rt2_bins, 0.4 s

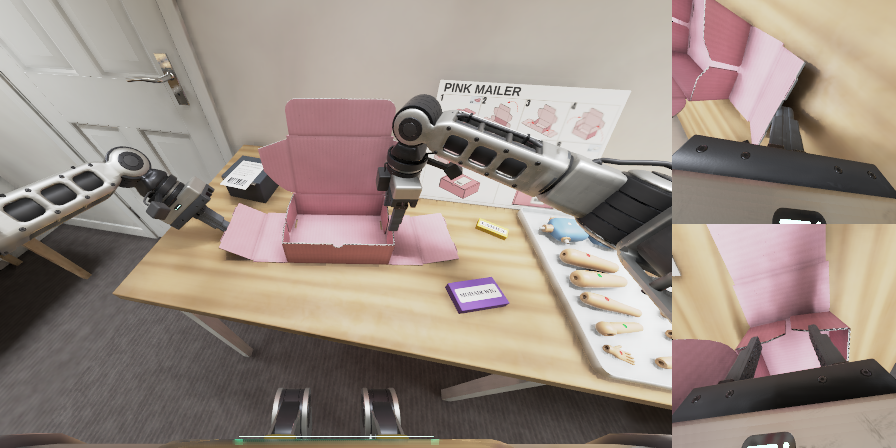R 470 -124 884, 1 1 -100, -100 2 -1, 66. L 468 264 838, -1 -60 -80, -24 78 -58, 0. Base. Head 0 49. Camera 117 0 1247, 66 0 -75, 0 -100 0

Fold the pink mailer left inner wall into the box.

0 128 128 128 128 128 128 98 128 85 168 90 129 128 152 128 128 128 128 128
